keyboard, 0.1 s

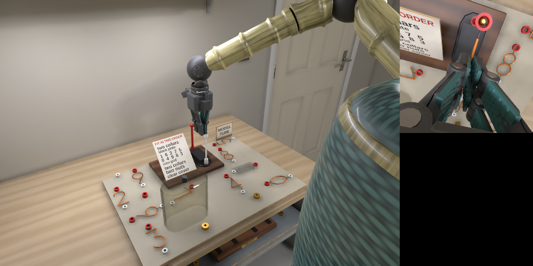R -7 475 888, 0 100 0, 85 0 53, 3. Base. Camera 648, -1 49 87, 100 2 0

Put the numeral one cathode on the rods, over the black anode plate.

> f5 x3
